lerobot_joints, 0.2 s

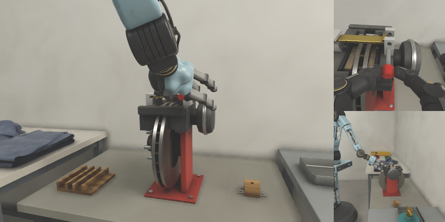R joints 33 21 18 131 -54 -37 112, 734 -46 353, 81 33 -48, 37 -93 0, 14, tips 0 -23 175, 30 94 176, 0 15 178, -30 95 176. Torso joints 475. Base. Camera 168 -444 414, 77 62 -15, 63 -78 -2
{"j1.pos": 32.8, "j2.pos": 20.7, "j3.pos": 17.9, "j4.pos": 131.5, "j5.pos": -54.0, "j6.pos": -36.6, "j7.pos": 111.7, "grip.pos": 9, "thumb_x.pos": 0.0, "thumb_y.pos": -22.7, "thumb_z.pos": 174.9, "index_x.pos": 30.3, "index_y.pos": 94.2, "index_z.pos": 175.9, "middle_x.pos": 0.0, "middle_y.pos": 14.9, "middle_z.pos": 177.5, "ring_x.pos": -30.3, "ring_y.pos": 94.7, "ring_z.pos": 175.9, "t1.pos": 474.6, "forward.pos": 0.0, "left.pos": 0.0, "turn_left.pos": 0.0}

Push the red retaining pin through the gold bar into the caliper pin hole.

{"j1.pos": 32.5, "j2.pos": 20.9, "j3.pos": 18.0, "j4.pos": 130.7, "j5.pos": -54.1, "j6.pos": -36.0, "j7.pos": 112.1, "grip.pos": 0, "thumb_x.pos": 0.0, "thumb_y.pos": 2.6, "thumb_z.pos": 163.6, "index_x.pos": 30.3, "index_y.pos": 94.2, "index_z.pos": 175.8, "middle_x.pos": 0.0, "middle_y.pos": -27.0, "middle_z.pos": 152.6, "ring_x.pos": -30.3, "ring_y.pos": 95.3, "ring_z.pos": 175.5, "t1.pos": 474.7, "forward.pos": -0.2, "left.pos": 0.0, "turn_left.pos": 0.0}
